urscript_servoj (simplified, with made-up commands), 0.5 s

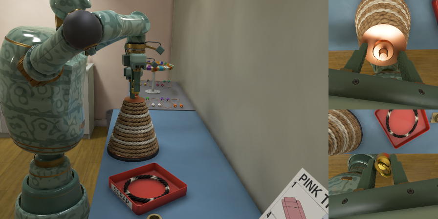R joints 136 47 -104 122 -97 108 -159, 383 -188 358, 1 -1 -100, 27 -96 1, 28. L joints 125 21 -106 118 135 -88 106, 370 44 271, 1 0 -100, -19 -98 0, 58. Torso joints 302. Base. Camera 422 -1169 598, 7 95 -31, 100 -5 6
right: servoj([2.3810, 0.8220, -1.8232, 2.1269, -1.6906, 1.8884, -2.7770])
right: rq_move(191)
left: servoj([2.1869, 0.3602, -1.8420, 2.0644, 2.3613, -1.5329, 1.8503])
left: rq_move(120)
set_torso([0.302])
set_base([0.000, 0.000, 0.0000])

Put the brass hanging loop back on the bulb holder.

right: servoj([2.3497, 0.7163, -1.7780, 2.0978, -1.6629, 1.8595, -2.7577])
right: rq_move(214)
left: servoj([2.3308, 0.4180, -1.7894, 2.0252, 2.5847, -1.6506, 1.7974])
